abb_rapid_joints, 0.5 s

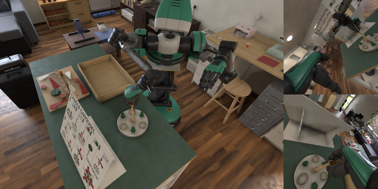R joints 140 24 -124 78 95 -102 121, 606 -217 188, 0 0 -100, 17 -99 0, 4, tips 15 36 124, 24 56 125, 5 54 125, -10 42 56, -22 42 51. L joints 78 38 -20 114 63 -90 1, 556 149 310, 42 -6 -90, -65 67 -35, 96, tips 15 12 123, 21 -106 124, 4 -106 125, -13 -107 122, -28 -104 102. Torso joints 154. Base. Camera 1109 -154 834, -67 -2 -74, -5 100 2
T_ROB_R: MoveAbsJ [140.5,23.7,-124.3,78.1,94.7,-102.0,120.9], vmax, fine, tool0;
T_ROB_R: g_MoveTo 4.5;
T_ROB_R: Set_thumb [14.9,35.6,124.0];
T_ROB_R: Set_index [23.6,56.4,125.2];
T_ROB_R: Set_middle [5.3,53.7,124.9];
T_ROB_R: Set_ring [-10.4,42.1,56.2];
T_ROB_R: Set_little [-21.9,41.5,51.3];
T_ROB_L: MoveAbsJ [78.2,38.2,-20.2,114.5,63.2,-90.2,0.6], vmax, fine, tool0;
T_ROB_L: g_MoveTo 96.0;
T_ROB_L: Set_thumb [15.0,12.0,123.1];
T_ROB_L: Set_index [21.1,-105.7,124.2];
T_ROB_L: Set_middle [4.0,-106.2,125.3];
T_ROB_L: Set_ring [-12.5,-106.9,121.5];
T_ROB_L: Set_little [-28.1,-104.4,102.2];
Set_torso [153.6];
Set_base [0.0,0.0,0.0];

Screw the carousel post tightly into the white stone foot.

T_ROB_R: MoveAbsJ [139.0,21.0,-124.6,73.2,97.2,-105.3,125.0], vmax, fine, tool0;
T_ROB_R: g_MoveTo 11.2;
T_ROB_R: Set_thumb [15.2,31.7,124.5];
T_ROB_R: Set_index [23.6,60.5,125.3];
T_ROB_R: Set_middle [5.2,56.2,125.0];
T_ROB_R: Set_ring [-10.4,41.1,56.2];
T_ROB_R: Set_little [-21.5,41.5,51.4];
T_ROB_L: MoveAbsJ [78.0,38.2,-20.1,114.5,63.2,-90.1,0.5], vmax, fine, tool0;
T_ROB_L: Set_index [21.1,-105.6,124.2];
Set_base [0.0,-0.1,0.0];
